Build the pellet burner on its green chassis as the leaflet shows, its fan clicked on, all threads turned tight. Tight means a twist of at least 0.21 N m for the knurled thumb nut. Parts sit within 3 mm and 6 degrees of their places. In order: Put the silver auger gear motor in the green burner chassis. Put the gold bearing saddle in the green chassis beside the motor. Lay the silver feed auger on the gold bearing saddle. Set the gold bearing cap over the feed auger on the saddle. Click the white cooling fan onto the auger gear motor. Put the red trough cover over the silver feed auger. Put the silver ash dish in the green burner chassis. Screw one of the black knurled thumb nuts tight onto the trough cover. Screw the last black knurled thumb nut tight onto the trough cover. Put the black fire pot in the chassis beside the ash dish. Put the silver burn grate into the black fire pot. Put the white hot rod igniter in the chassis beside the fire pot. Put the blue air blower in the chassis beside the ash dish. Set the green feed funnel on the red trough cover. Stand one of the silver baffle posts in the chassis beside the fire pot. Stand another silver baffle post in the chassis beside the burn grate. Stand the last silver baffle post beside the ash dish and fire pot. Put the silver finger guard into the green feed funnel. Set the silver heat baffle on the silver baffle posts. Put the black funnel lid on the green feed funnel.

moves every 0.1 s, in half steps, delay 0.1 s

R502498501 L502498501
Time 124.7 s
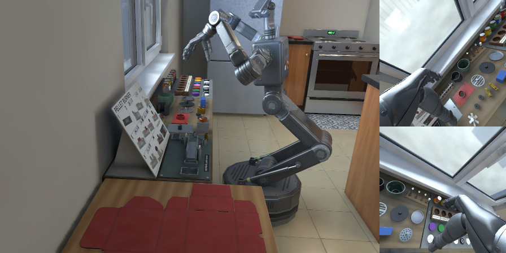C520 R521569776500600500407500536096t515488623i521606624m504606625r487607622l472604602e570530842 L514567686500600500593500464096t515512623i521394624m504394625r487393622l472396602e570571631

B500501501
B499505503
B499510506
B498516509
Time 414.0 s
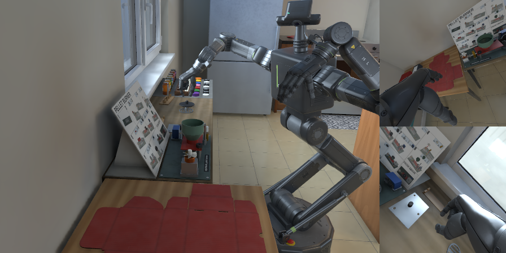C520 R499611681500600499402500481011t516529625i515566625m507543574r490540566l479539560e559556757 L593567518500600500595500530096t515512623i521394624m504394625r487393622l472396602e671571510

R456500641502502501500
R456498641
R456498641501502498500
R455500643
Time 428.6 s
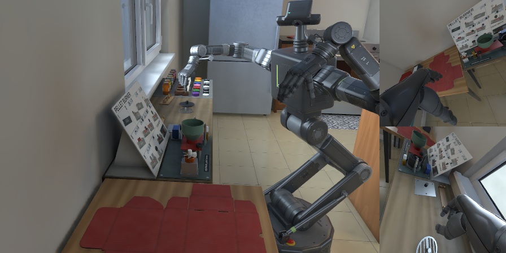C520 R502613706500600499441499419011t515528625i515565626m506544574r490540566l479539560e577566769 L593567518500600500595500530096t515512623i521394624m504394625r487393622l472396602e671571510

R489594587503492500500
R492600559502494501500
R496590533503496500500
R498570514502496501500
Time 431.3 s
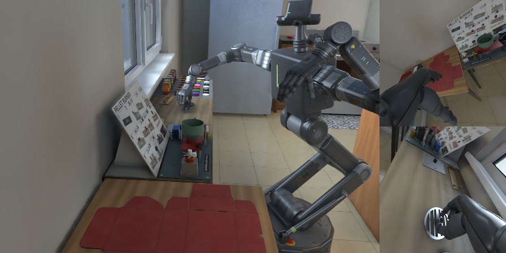C520 R499644722500600500446500416011t515528625i515565626m506544574r490540566l479539560e577570769 L593567518500600500595500530096t515512623i521394624m504394625r487393622l472396602e671571510

Rt500506500i501493500
Rt500506500i500493500
Rt500504498i500495498
Rt501508497i502491496m500500498r500500498l500500498
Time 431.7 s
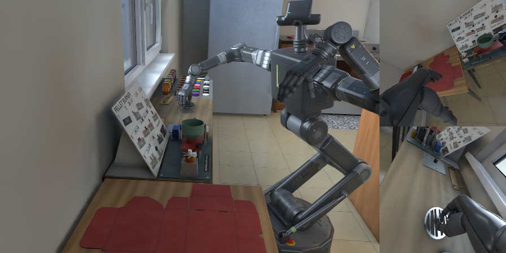C520 R499644722500600500447500415003t515533625i515559627m506544574r490540566l479539560e577570769 L593567518500600500595500530096t515512623i521394624m504394625r487393622l472396602e671571510

Rt501513495i502487494m500500497r500500497l501500497
Rm500500497r500500497
Ri502488496m500500497r500500497l501501497
Rm500500497r500500497
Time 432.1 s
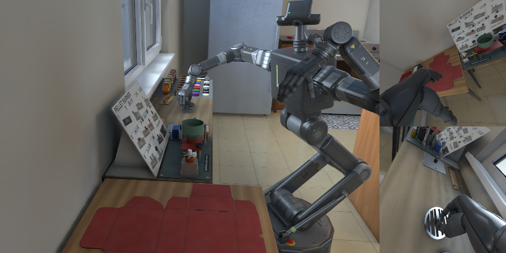C520 R499645722500600500447500415002t514534624i516558625m506544571r490540563l479539557e577570769 L593567518500600500595500530096t515512623i521394624m504394625r487393622l472396602e671571510

Rm500500497r500500497l500500498
Rm500500497r500500497l500500498
hold
R498492499t502512497m500500497r500501498l500501498
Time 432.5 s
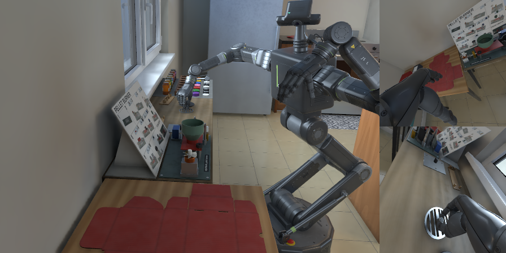C520 R499645722500600500447500415002t514535624i516558626m507544568r490540560l479540554e577570769 L593567518500600500595500530096t515512623i521394624m504394625r487393622l472396602e671571510

R498474499
R500450497m500500497r499501498l500501498
R501420490
R503400481
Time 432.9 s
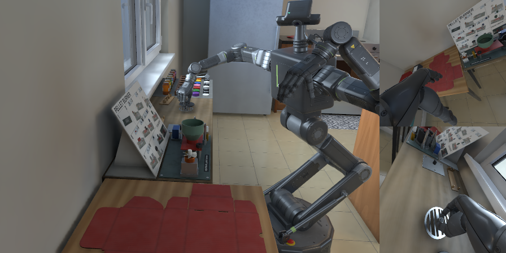C520 R499640722500600500447500415002t515534624i516558626m507544565r490541557l478541552e578570770 L593567518500600500595500530096t515512623i521394624m504394625r487393622l472396602e671571510

R503390466t502512496m500501498r500502499
R503394450
R503404432
R505414417
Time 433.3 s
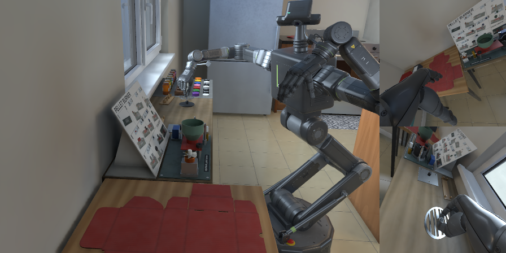C520 R500618714500600500447500415002t515535624i516558626m507545562r490543556l478541551e579568770 L593566518500600500595500530096t515512623i521394624m504394625r487393622l472396602e671571510

R505428402e459470481 Le498500499
R507442393e452464473
R508456389e446458467 Le500500500
R509468384e443462459
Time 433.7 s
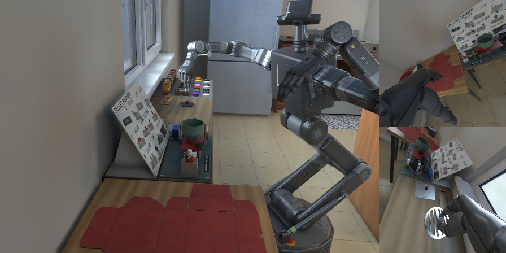C520 R501604695500600500447500415002t515535624i516558626m507545562r490543556l478541551e569561765 L593566518500600500595500530096t515512623i521394624m504394625r487393622l472396602e671571510

R509476382e440460454
R507484380e439460448
R507488380e437458438
R509494382e439458430 Le506496500
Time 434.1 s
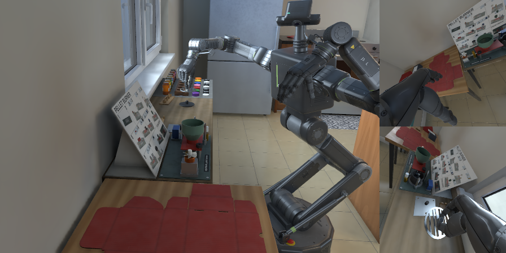C520 R502600671500600500447500415002t515535624i516558626m507545562r490543556l478541551e557553754 L592567518500600500595500530096t515512623i521394624m504394625r487393622l472396602e670572510

R509498382
R509498382
R509500382
R509498382e450470405
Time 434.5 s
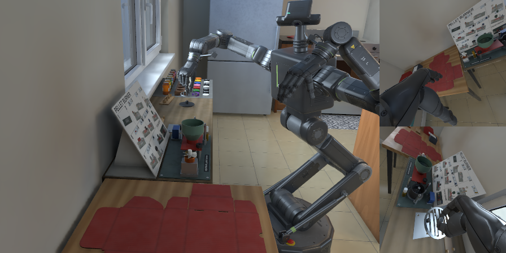C520 R504600648501600501447501415002t515535624i516558626m507545562r490543556l478541551e545546738 L593567518500600500595500530096t515512623i521394624m504394625r487393622l472396602e671571510

R510498380e453472395
R509496382e462474397
R509496382e467480391
R508498383e474484389
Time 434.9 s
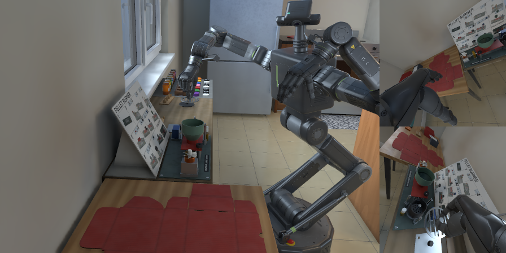C520 R505600626501600501447501415002t515535624i516558626m507545562r490543556l478541551e538542722 L592567518500600500595500530096t515512623i521394624m504394625r487393622l472396602e671571510

R509498382e479490382
R509498382e487496386
R510498383499502502500e493500381
R510498383e499508384
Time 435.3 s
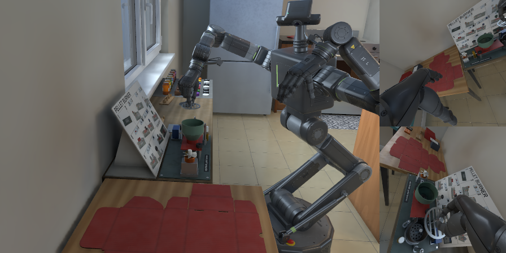C520 R507600600501600501447501415002t515535624i516558626m507545562r490543556l478541551e534540694 L592567518500600500595500530096t515512623i521394624m504394625r487393622l472396602e671571510

R509500387e506510385
R507510399e511518394
R507520427
R504530459
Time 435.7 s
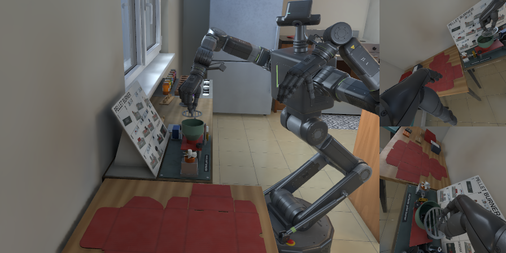C520 R508602578501600501446501416002t515535624i516558626m507545562r490543556l478541551e535543674 L592567518500600500595500530096t515512623i521394624m504394625r487393622l472396602e671571510

R500524487
hold
hold
hold
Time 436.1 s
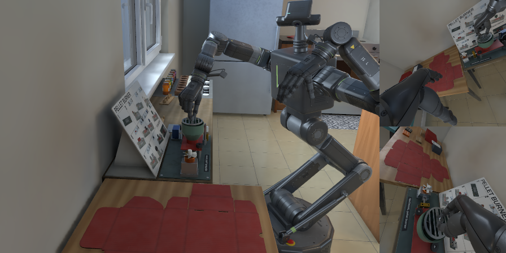C520 R509606574500600500446500416002t515535624i516558626m507545562r490543556l478541551e535545672 L592567518500600500595500530096t515512623i521394624m504394625r487393622l472396602e671571510

hold
hold
hold
R503496505
hold
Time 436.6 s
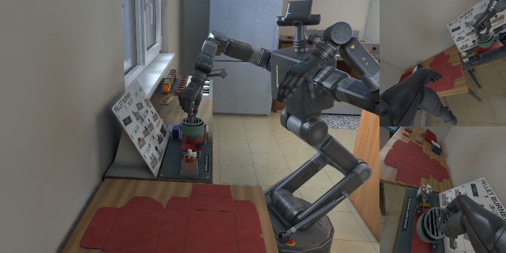C520 R509606574500600500446500416002t515535624i516558626m507545562r490543556l478541551e535545672 L592567518500600500595500530096t515512623i521394624m504394625r487393622l472396602e671571510

hold
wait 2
R502500504500502497500
R503502505500504497500
R502506504500504497500
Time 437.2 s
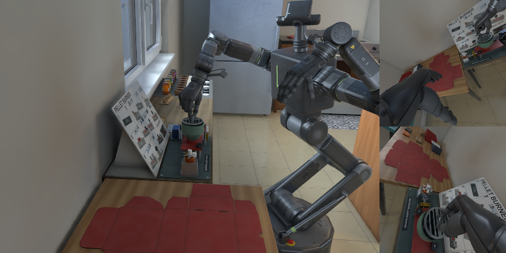C520 R509606575501600500445501416002t515535624i516558626m507545562r490543556l478541551e535545673 L592567518500600500595500530096t515512623i521394624m504394625r487393622l472396602e671571510

R502508504
R500510503
R500508503
R500508503
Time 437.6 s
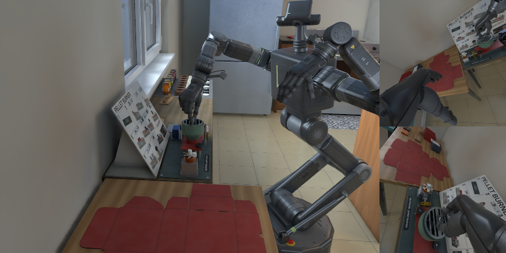C520 R509608575502600500444501417002t515535624i516558626m507545562r490543556l478541551e535546672 L592567518500600500595500530096t515512623i521394624m504394625r487393622l472396602e671571510

R503508503
R503508503
R502508501
R500508503
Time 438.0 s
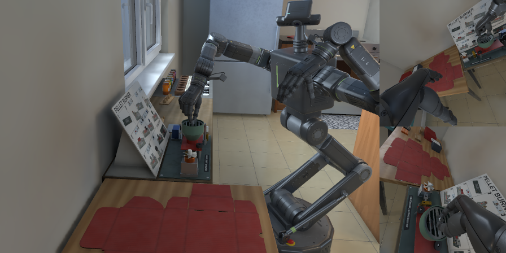C520 R509610575502600500444501417002t515535624i516558626m507545562r490543556l478541551e534547672 L592567518500600500595500530096t515512623i521394624m504394625r487393622l472396602e671571510

R500508503
R502508504
R502508501
R502508501
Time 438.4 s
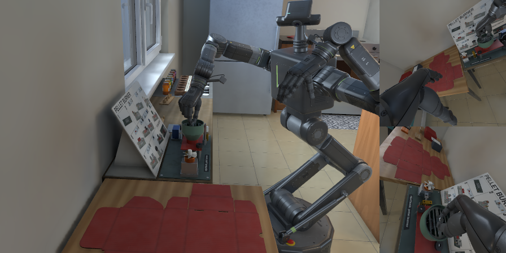C520 R509612575502600500444501417002t515535624i516558626m507545562r490543556l478541551e534548672 L592567518500600500595500530096t515512623i521394624m504394625r487393622l472396602e671571510

R502508501
R502508504
R502508504
R500508503e502498494
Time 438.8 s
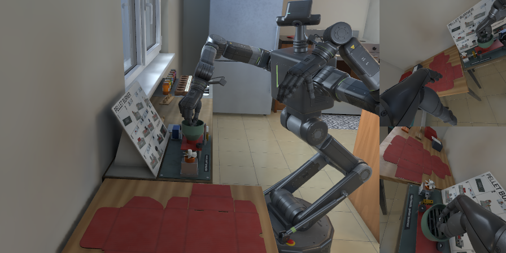C520 R509614575502600500444501417002t515535624i516558626m507545562r490543556l478541551e534549672 L592567518500600500595500530096t515512623i521394624m504394625r487393622l472396602e671571510

R502508501
R502504501
hold
R500498503t503511496
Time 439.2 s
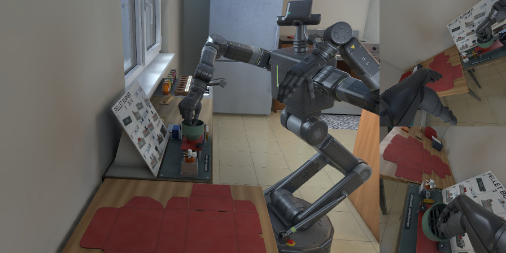C520 R509616575502600500444501417002t515535624i516558626m507545562r490543556l478541551e534549672 L593567518500600500595500530096t515512623i521394624m504394625r487393622l472396602e671571510

hold
hold
hold
hold
